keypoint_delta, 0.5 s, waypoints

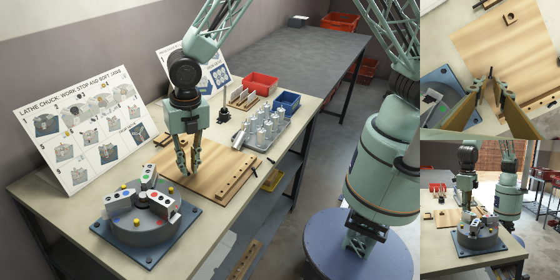R -65 647 751, 0 100 0, 94 0 34, 22. Base. Camera 701, 0 58 81, 100 -1 0

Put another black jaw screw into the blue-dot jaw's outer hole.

R500518500520500507480500493 B500500500
